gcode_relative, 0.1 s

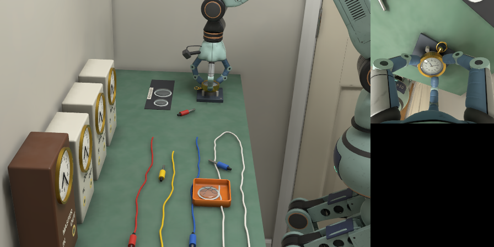R 458 26 41, 0 -1 -100, 21 -98 1, 51, tips 0 -34 139, 30 13 137, -25 21 137. Base. Camera 138 1488 678, 23 -86 -46, -96 -28 3

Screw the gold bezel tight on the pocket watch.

G91 G1 X0.0 Y0.0 Z0.0 A0.0 B0.2 C11.2 S35.4
